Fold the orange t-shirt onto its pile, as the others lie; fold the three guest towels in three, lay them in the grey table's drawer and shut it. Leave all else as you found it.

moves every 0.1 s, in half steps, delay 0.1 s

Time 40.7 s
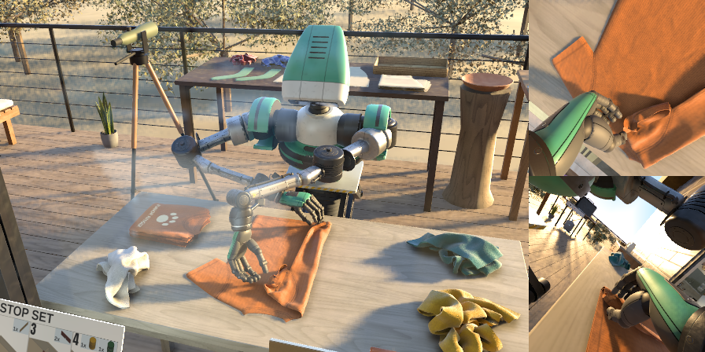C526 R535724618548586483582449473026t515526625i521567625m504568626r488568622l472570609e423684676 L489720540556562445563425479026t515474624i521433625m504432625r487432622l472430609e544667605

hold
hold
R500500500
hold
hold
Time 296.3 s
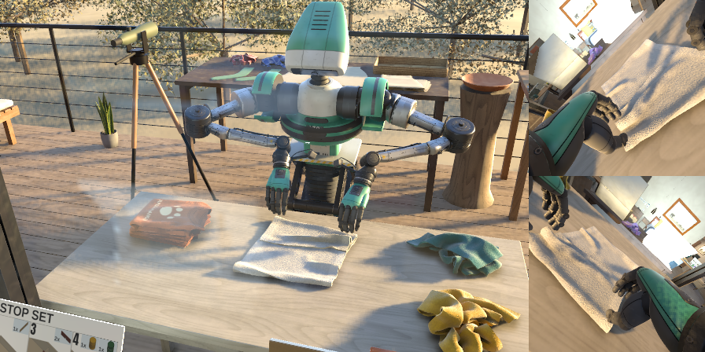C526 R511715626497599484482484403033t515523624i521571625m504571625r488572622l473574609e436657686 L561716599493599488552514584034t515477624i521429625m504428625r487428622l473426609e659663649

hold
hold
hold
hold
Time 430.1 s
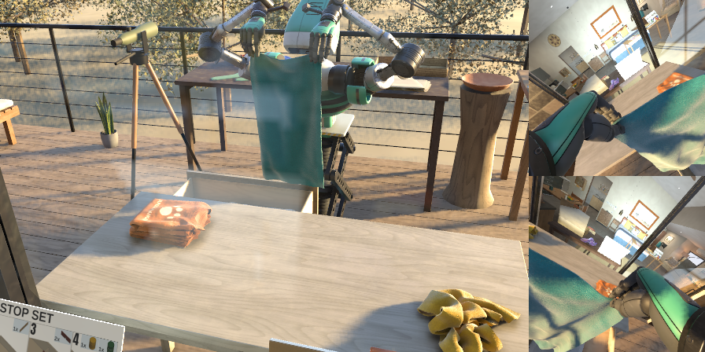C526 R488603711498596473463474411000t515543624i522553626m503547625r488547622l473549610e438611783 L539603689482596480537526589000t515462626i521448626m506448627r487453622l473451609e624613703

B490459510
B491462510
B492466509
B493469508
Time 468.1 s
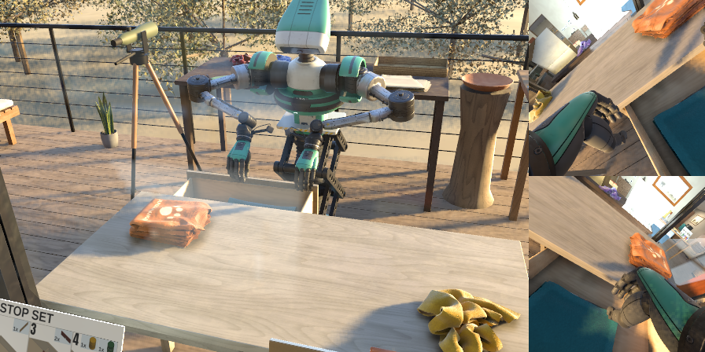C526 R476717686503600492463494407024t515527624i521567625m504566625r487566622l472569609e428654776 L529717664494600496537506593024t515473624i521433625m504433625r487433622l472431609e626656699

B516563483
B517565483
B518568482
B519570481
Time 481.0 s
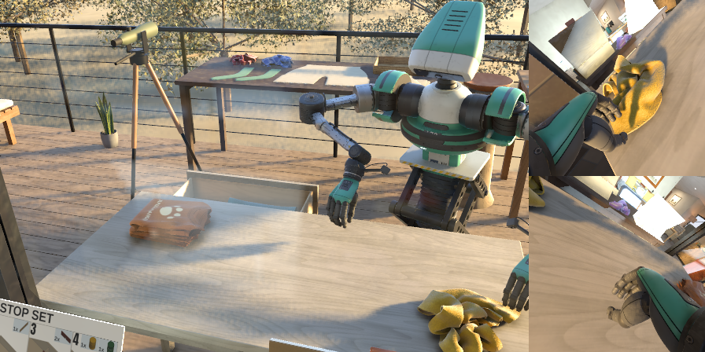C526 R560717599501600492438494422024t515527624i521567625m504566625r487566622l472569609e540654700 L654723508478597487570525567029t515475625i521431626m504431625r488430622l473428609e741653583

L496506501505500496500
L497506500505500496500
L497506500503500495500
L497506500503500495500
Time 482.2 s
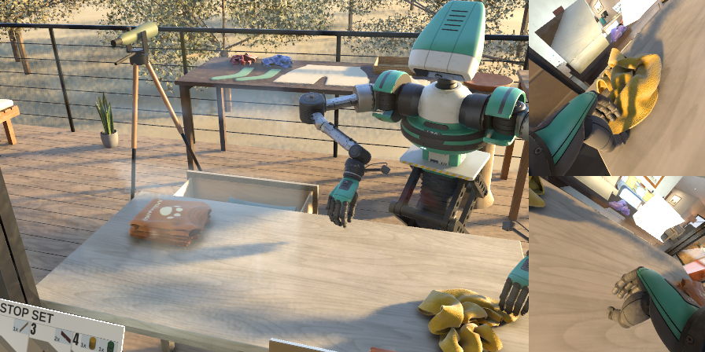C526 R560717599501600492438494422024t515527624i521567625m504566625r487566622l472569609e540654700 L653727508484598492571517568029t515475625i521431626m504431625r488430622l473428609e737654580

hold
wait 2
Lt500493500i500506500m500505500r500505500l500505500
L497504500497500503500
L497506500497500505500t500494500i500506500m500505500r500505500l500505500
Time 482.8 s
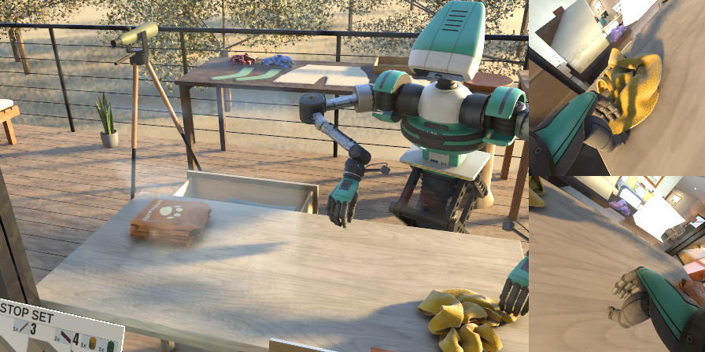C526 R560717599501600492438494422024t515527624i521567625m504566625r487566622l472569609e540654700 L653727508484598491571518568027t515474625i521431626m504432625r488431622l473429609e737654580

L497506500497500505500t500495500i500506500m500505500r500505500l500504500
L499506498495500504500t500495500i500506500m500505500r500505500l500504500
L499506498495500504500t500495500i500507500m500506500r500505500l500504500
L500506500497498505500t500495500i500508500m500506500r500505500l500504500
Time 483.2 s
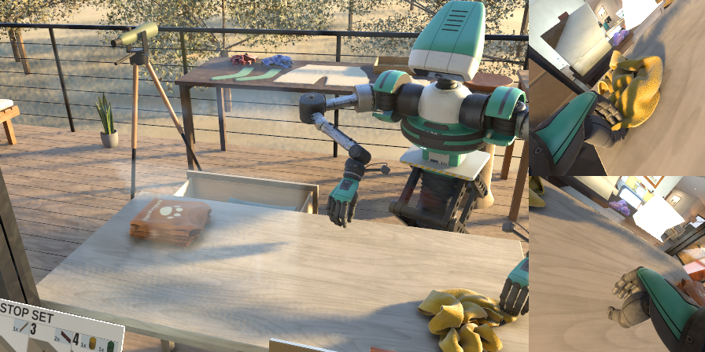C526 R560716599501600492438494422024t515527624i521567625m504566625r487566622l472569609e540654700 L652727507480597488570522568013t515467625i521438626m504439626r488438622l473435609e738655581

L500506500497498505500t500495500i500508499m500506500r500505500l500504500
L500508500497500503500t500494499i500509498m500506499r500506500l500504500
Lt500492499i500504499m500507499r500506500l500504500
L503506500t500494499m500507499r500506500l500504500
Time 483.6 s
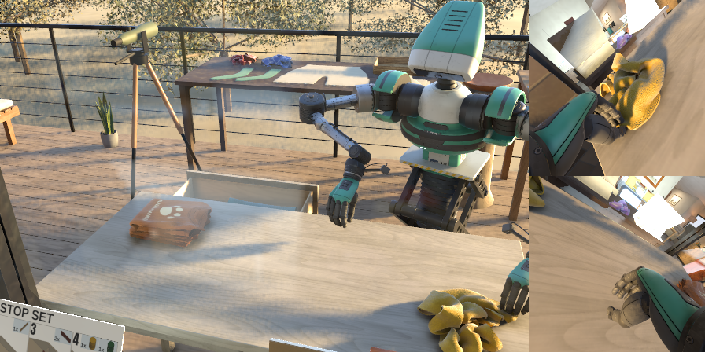C526 R560717599501600492438494422024t515527624i521567625m504566625r487566622l472569609e540654700 L652727507477596485569527567004t515464625i522445626m504444626r488444622l473440609e738655581

Lt500495499i499504499m501502499r500506500l500505500
L500508500500500500500t501481493i499512496m501506497r500505500l500508500
Lt503467485i498520492m501510495
L503506500t505457476i497526488m501514493
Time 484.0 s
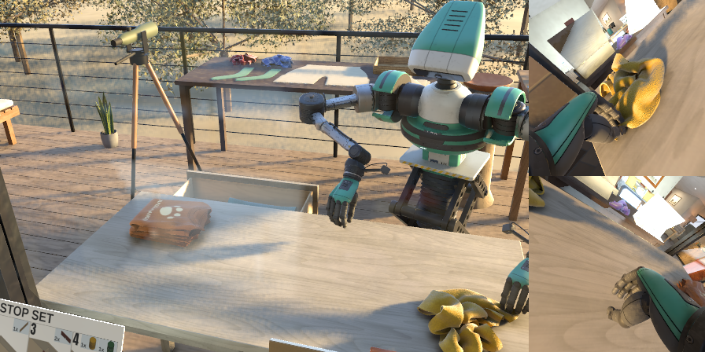C526 R560717599501600492438494422024t515527624i521567625m504566625r487566622l472569609e540654700 L652727507477596484569528567002t515462625i522445627m504445626r487452622l473448609e738655581

hold
hold
L501508502t505458476
hold
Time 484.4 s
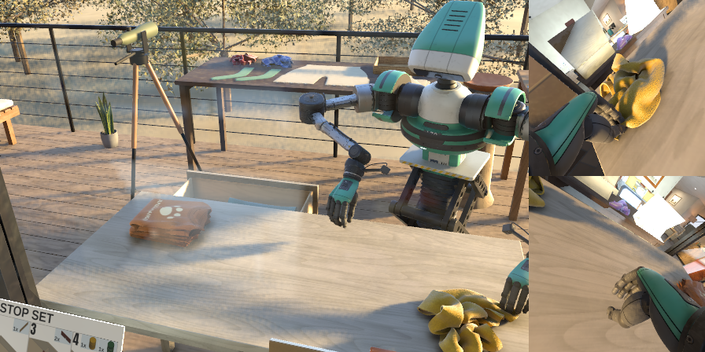C526 R560717599501600492438494422024t515527624i521567625m504566625r487566622l472569609e540654700 L652727507477596484569528567000t515461625i522446627m503446626r487453622l473451609e738655581

hold
R498498501t500496500i500503500m500504500r500504500l500503500 L500500500
R497494503499500498500t500491500i500508500m500509500r500509500l500509500 L499492498
R495490504497500497500t500490500i500509500m500509500r500510500l500509500 L497482497
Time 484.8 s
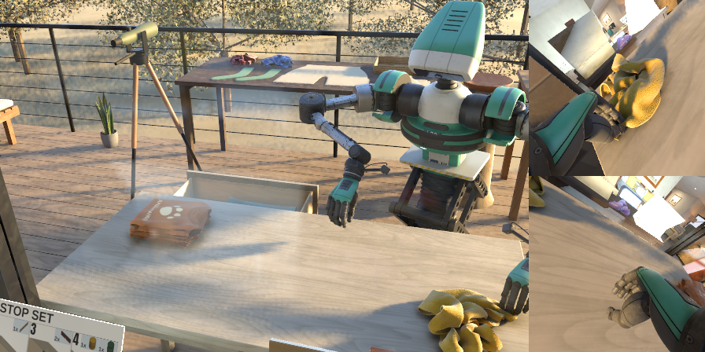C526 R560716600501600491438494422031t515524624i521570625m504570625r487570622l472573610e540654700 L651726507477596485569527567000t515461625i522446627m503446626r487453622l473451609e738655581

R494488505497500497500 L496470498499498498500
R492486506497500497500t500497500 L493460498
R492482509496500495500 L490454498499498498500
R490480510495500494500 L487448497497500497500
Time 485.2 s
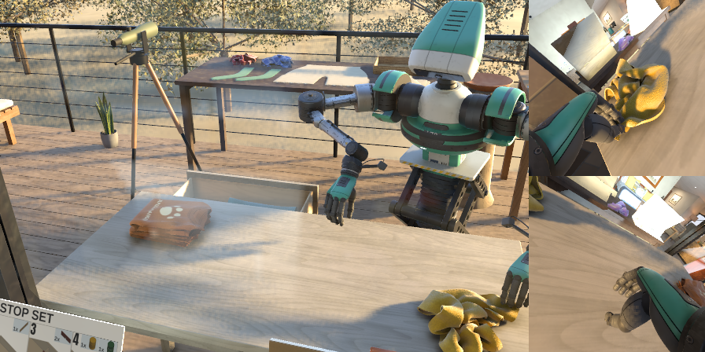C526 R558713601504599489438494422044t515517624i521576625m504576625r487577622l472579610e539653704 L650719506478596484568527568001t515461625i522446627m503445626r488453622l473451609e739654581

R488480510496500493500 L487442497
R486478509496500493500 L484438500499498498500
R489474509495500494500 L482432500497498497500
R489470509494502492500 L478426502496498495500
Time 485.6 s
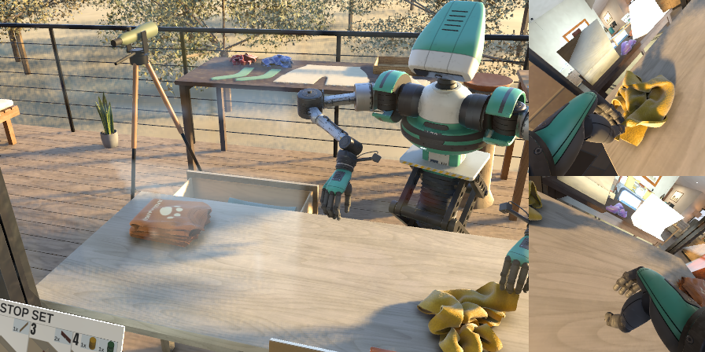C526 R556709602508599486437495422044t515517624i521576625m504576625r487577622l472579610e539652708 L648708506480596482568527568000t515461625i522446627m503445626r488453622l473451609e740652582

R491470508494502489500 L475422507497496497500
R493470504493500488500 L472420510496494498500
R494470502490498485500 L466420512493496498500
R494470502490500485500 L460422514493496495500
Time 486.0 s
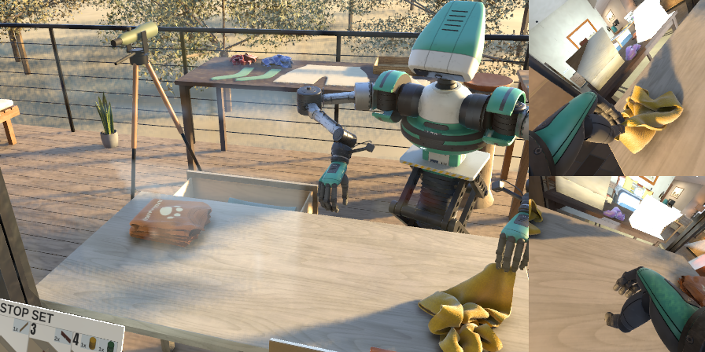C526 R555702603518596480437496423044t515517624i521576625m504576625r487577622l472579610e539651715 L641689507483596478567528569000t515461625i522446627m503445626r488453622l473451609e738649580

R493470501490500485500 L456422515495494497500e473482483
R494470499490500485500 L453420515493494498500
R494468499487500485500 L453422518493494498500
R496470498487500485500 L451424519495496497500
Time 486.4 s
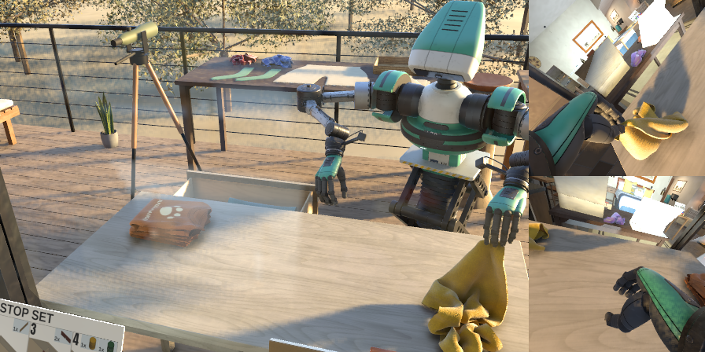C526 R554696603527593474436497423044t515517624i521576625m504576625r487577622l472579610e539650718 L633674510486595473564530570000t515461625i522446627m503445626r488453622l473451609e733647577

R494472499490498485500 L450424521495496497500
R495472497490498485500 L450426521493494495500
R495472497490500485500 L450426521492494496500e444470482
R495470497490500485500e502492512 L450424521493494498500e447466486
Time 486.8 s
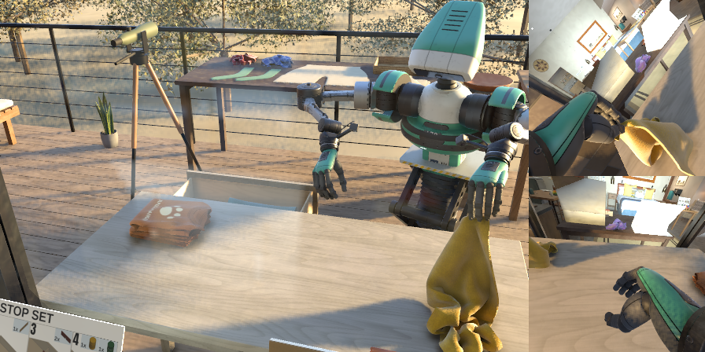C526 R553689602538586466436498423044t515517624i521576625m504576625r487577622l472579610e539650722 L621656515490594468562531572000t515461625i522446627m503445626r488453622l473451609e720641572

R496470498490500485500 L452426521493494498500e444466489
R496470498490500485500 L457426520493496498500e444468492
R495472497490500485500 L460428520495496497500e449464495
R496470495487500485500 L464426522493496498500e450464499
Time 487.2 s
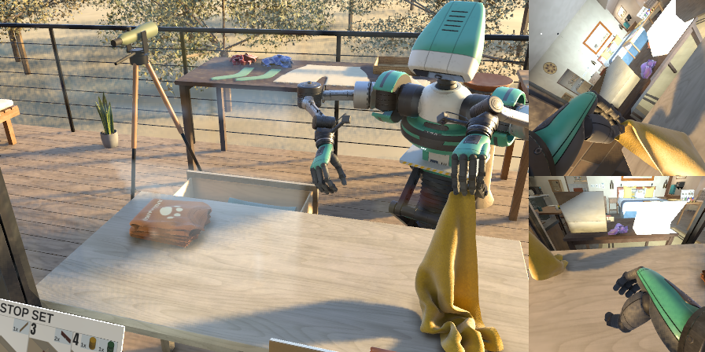C526 R552682601548578460436500423044t515517624i521576625m504576625r487577622l472579610e540649725 L611640519492593464560533573000t515461625i522446627m503445626r488453622l473451609e708634570

R497472497487498485500 L466428528492496496500e454462504
R497472497489500486500 L471428534492498496500e455464505
R497472497489500486500 L473426540493498498500e461464509
R500474497490500485500 L476432546493498498500
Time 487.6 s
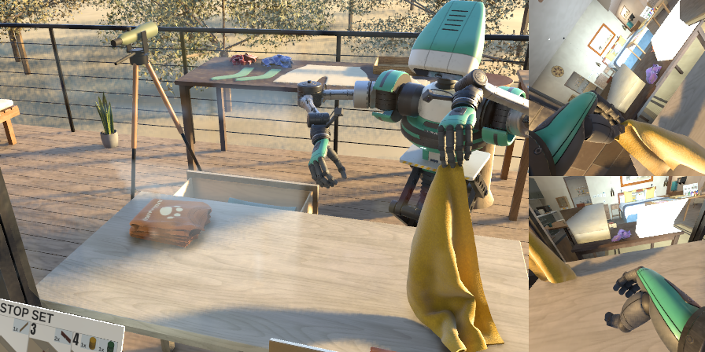C526 R552676600556569454436500423044t515517624i521576625m504576625r487577622l472579610e540649726 L605625526495591459559536572000t515461625i522445627m503445626r488453622l473451609e699626571

R500472497489500486500 L478432549493498498500i497526487
R502474496490500488500 L481436549493498498500
R502476496490500488500 L485440548493498498500t506458476
R502478496490500488500 L488444549495498497500
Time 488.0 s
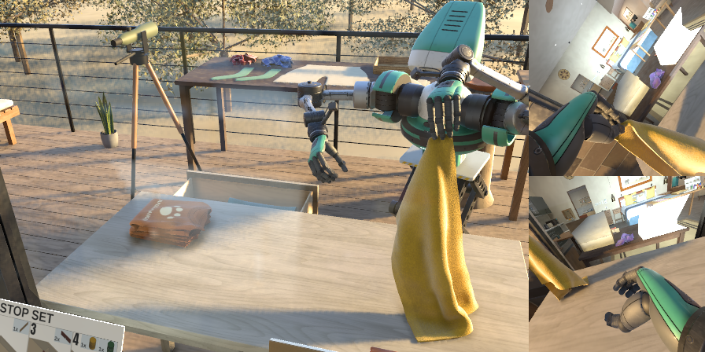C526 R552671599561561450436500423044t515517624i521576625m504576625r487577622l472579610e540649727 L601613535497589455559538571000t515461625i521446627m503445627r488453622l473451609e693620574

R499480496491500489500 L488448546496498498500
R502482496492500491500 L488454546496498498500e478466521
R502482496492500491500 L491458543496498498500
R503482497494500492500 L493460539496498498500
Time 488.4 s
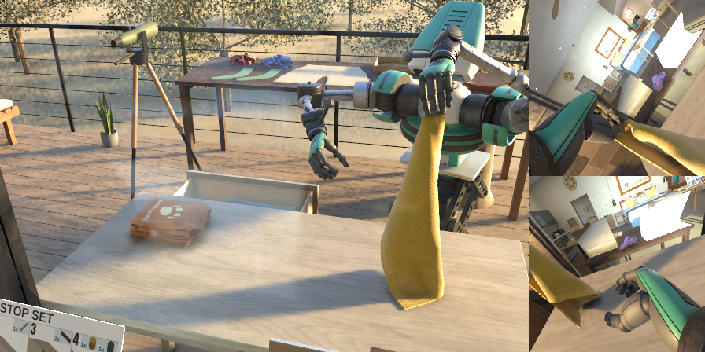C526 R553666598566552446436500423044t515517624i521576625m504576625r487577622l472579610e540650727 L599602544499588452558539571000t515461625i521446627m503445627r488453622l473451609e688613577

R503484497494500492500 L495464535496498498500
R502488496495500494500 L497468531496498498500
R502490496495500494500 L494472528
R503490497495500497500 L496476524497500500500
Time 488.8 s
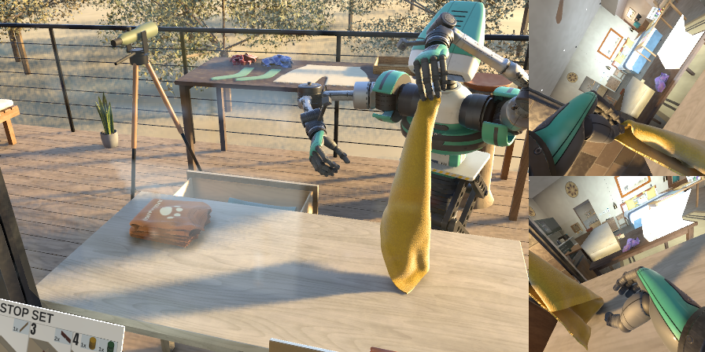C526 R553663597568546444436501423044t515517624i521576625m504576625r487577622l472579610e540651727 L598595552501586449558541571000t515461625i521445627m503445627r488453622l473451609e684608581

R502490499496500495500 L496480521
R502492499497500497500 L498482517499498498500
R502494499497500497500 L500486513499498498500
L499492508
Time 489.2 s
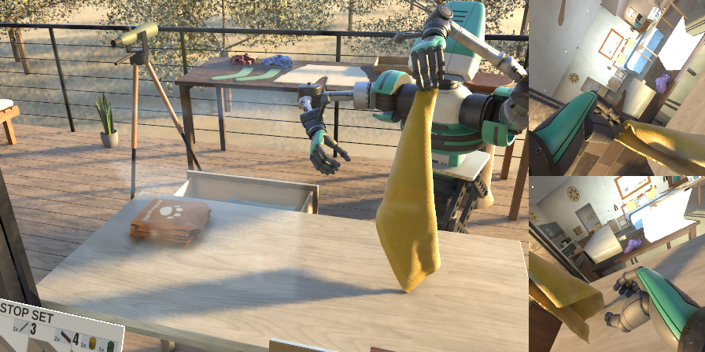C526 R553661596570543443436500423044t515517624i521576625m504576625r487577622l472579610e540651727 L597591556502586448558541570000t515461625i521445627m503445627r488453622l473451609e681605584

hold
hold
hold
hold
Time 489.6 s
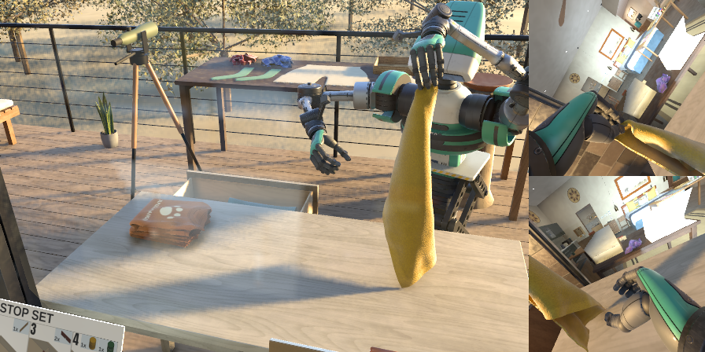C526 R553661596570542442436500423044t515517624i521576625m504576625r487577622l472579610e540651727 L597591556502586448558541570000t515461625i521445627m503445627r488453622l473451609e681605584

hold
hold
hold
hold
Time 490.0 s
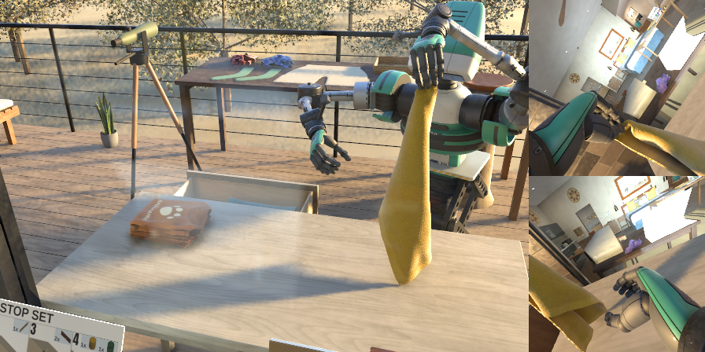C526 R553661596570542442436500423044t515517624i521576625m504576625r487577622l472579610e540651727 L597591556502586448558541570000t515461625i521445627m503445627r488453622l473451609e681605584

hold
hold
hold
hold
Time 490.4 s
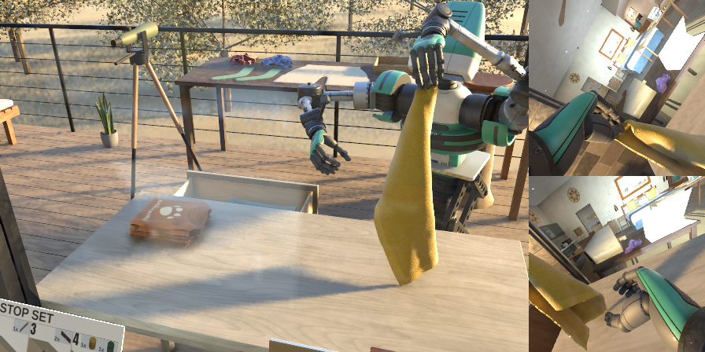C526 R553661596570542442436500423044t515517624i521576625m504576625r487577622l472579610e540651727 L597591556502586448558541570000t515461625i521445627m503445627r488453622l473451609e681605584

hold
hold
hold
hold
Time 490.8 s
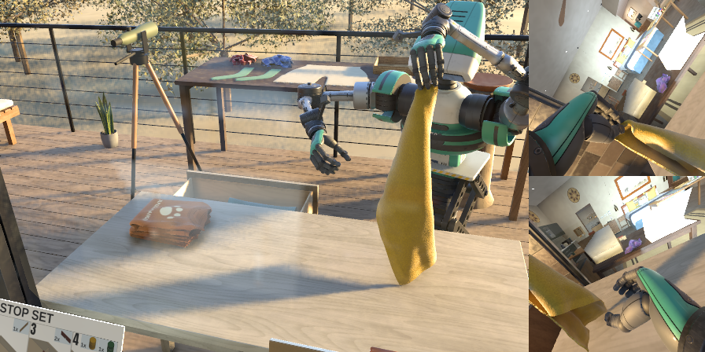C526 R553661596570542442436500423044t515517624i521576625m504576625r487577622l472579610e540651727 L597591556502586448558541570000t515461625i521445627m503445627r488453622l473451609e681605584

hold
hold
hold
hold
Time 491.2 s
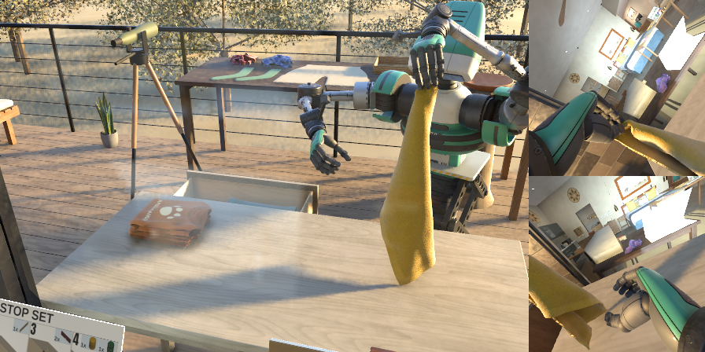C526 R553661596570542442436500423044t515517624i521576625m504576625r487577622l472579610e540651727 L597591556502586448558541570000t515461625i521445627m503445627r488453622l473451609e681605584

hold
hold
hold
hold
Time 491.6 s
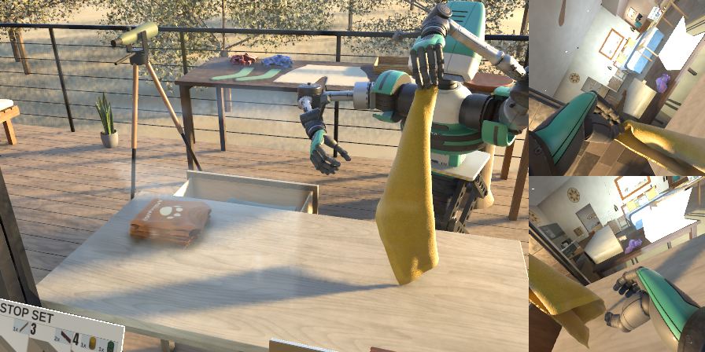C526 R553661596570542442436500423044t515517624i521576625m504576625r487577622l472579610e540651727 L597591556502586448558541570000t515461625i521445627m503445627r488453622l473451609e681605584

hold
hold
hold
hold
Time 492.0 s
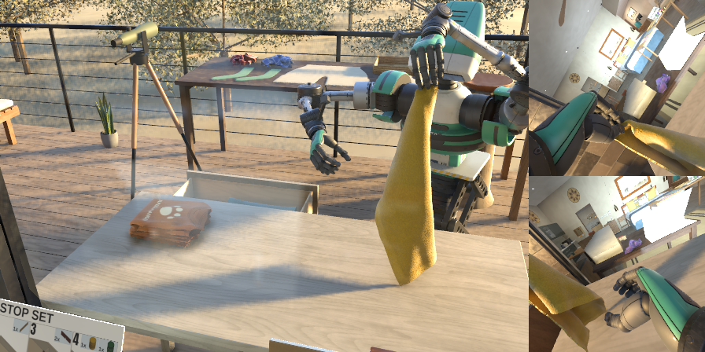C526 R553661596570542442436500423044t515517624i521576625m504576625r487577622l472579610e540651727 L597591556502586448558541570000t515461625i521445627m503445627r488453622l473451609e681605584

hold
hold
hold
hold
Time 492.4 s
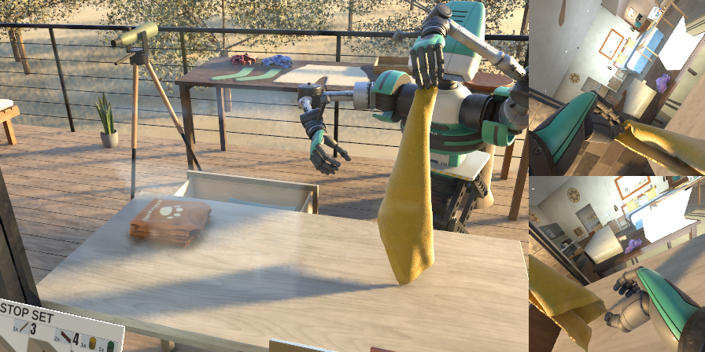C526 R553661596570542442436500423044t515517624i521576625m504576625r487577622l472579610e540651727 L597591556502586448558541570000t515461625i521445627m503445627r488453622l473451609e681605584

hold
hold
hold
hold
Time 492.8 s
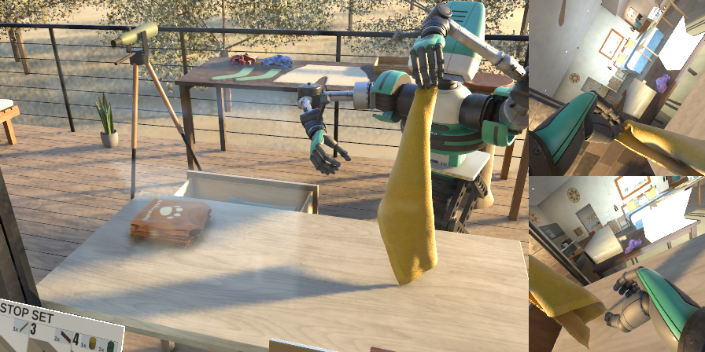C526 R553661596570542442436500423044t515517624i521576625m504576625r487577622l472579610e540651727 L597591556502586448558541570000t515461625i521445627m503445627r488453622l473451609e681605584

hold
hold
hold
hold
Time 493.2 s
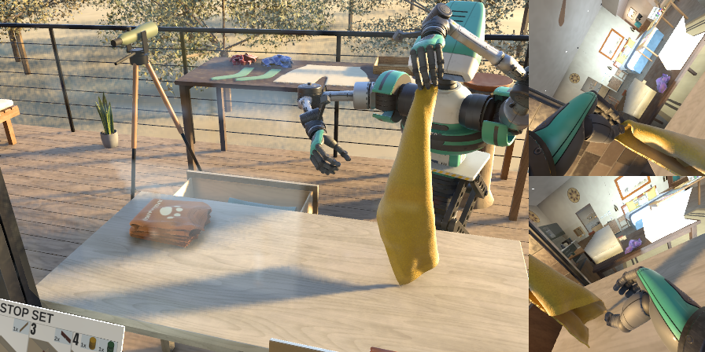C526 R553661596570542442436500423044t515517624i521576625m504576625r487577622l472579610e540651727 L597591556502586448558541570000t515461625i521445627m503445627r488453622l473451609e681605584

hold
hold
hold
hold
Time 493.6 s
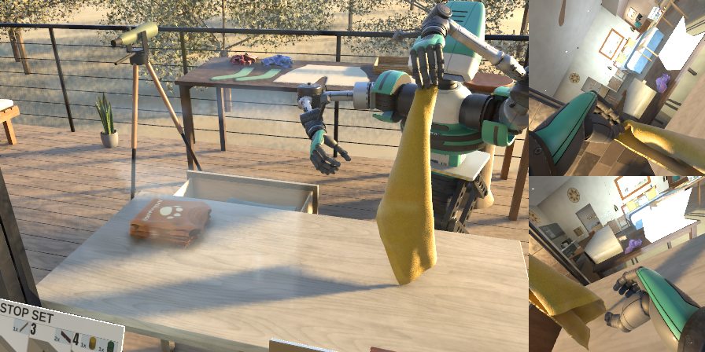C526 R553661596570542442436500423044t515517624i521576625m504576625r487577622l472579610e540651727 L597591556502586448558541570000t515461625i521445627m503445627r488453622l473451609e681605584

hold
hold
hold
hold
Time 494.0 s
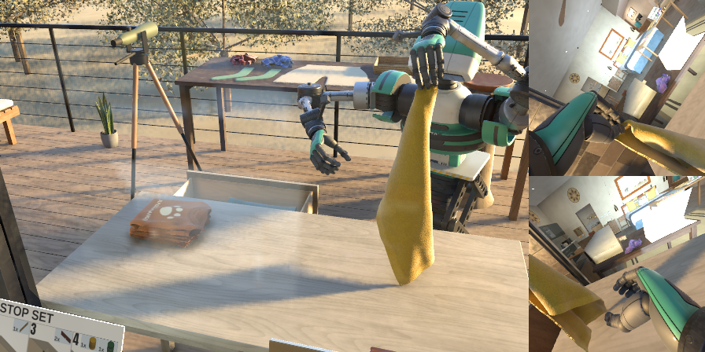C526 R553661596570542442436500423044t515517624i521576625m504576625r487577622l472579610e540651727 L597591556502586448558541570000t515461625i521445627m503445627r488453622l473451609e681605584

hold
L500498500499500498500
L500498500496500495500
L498498501494500492500
L498498501491500489500
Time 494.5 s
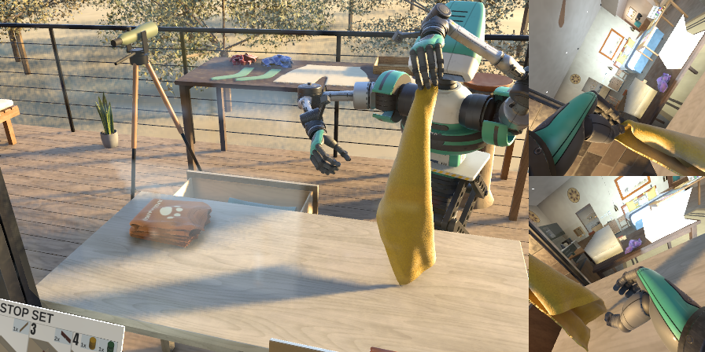C526 R553661596570542442436500423044t515517624i521576625m504576625r487577622l472579610e540651727 L597590556505584446559541569000t515461625i521445627m503445627r488453622l473451609e680604585

L497498503490500485500
L496498501489500483500
L496498501488500482500
L496500501485500479500e489486514
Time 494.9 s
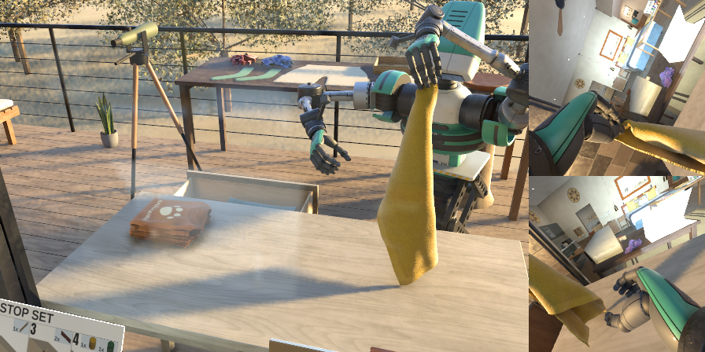C526 R553661596570542442436500423044t515517624i521576625m504576625r487577622l472579610e540651727 L596590556514578440564539566000t515461625i521445627m503445627r488453622l473451609e678603587

L494500502484500477500
L494498502484500477500
L494498502485500479500
L494498499485498479500
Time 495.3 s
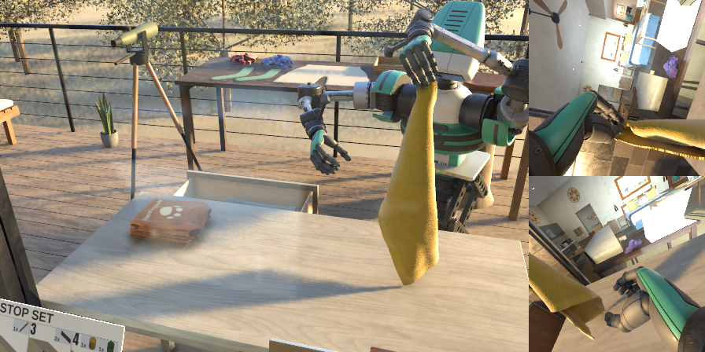C526 R553661596570542442436500423044t515517624i521576625m504576625r487577622l472579610e540651727 L595590556527567431570535562000t515461625i521445627m503445627r488453622l473451609e675601590

L494500499484500477500
L497500500484500477500
L496500501486500480500
L496498501488500482500
